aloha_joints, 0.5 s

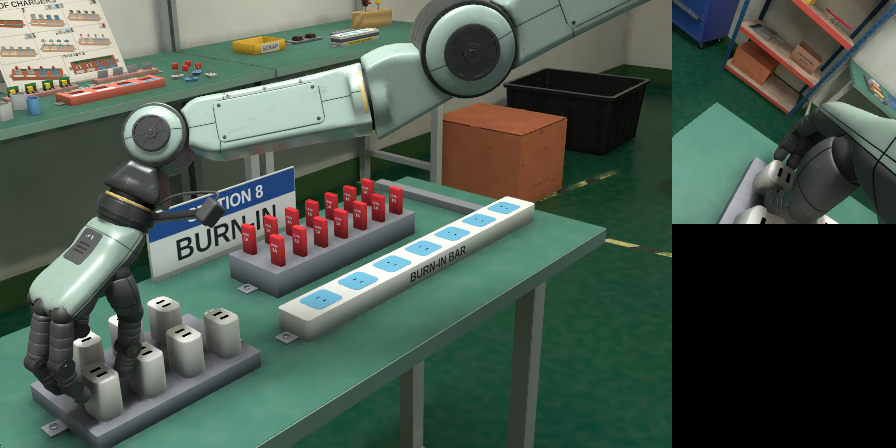R joints -68 58 23 29 -56 -53, 274 756 70, 0 0 -100, -35 94 0, 37, tips 19 28 149, 31 84 150, 8 84 150, -13 48 79. Torso joints 677. Camera -515 834 540, 84 -39 -38, -43 -90 -3
[-1.195, 1.014, 0.403, 0.512, -0.973, -0.927, 0.32, 0.019, 0.028, 0.149, 0.031, 0.084, 0.150, 0.008, 0.084, 0.150, -0.013, 0.048, 0.079, 0.677]

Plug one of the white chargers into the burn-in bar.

[-1.195, 1.022, 0.381, 0.517, -0.959, -0.936, 0.28, 0.019, 0.032, 0.149, 0.031, 0.081, 0.150, 0.008, 0.081, 0.150, -0.013, 0.048, 0.079, 0.677]
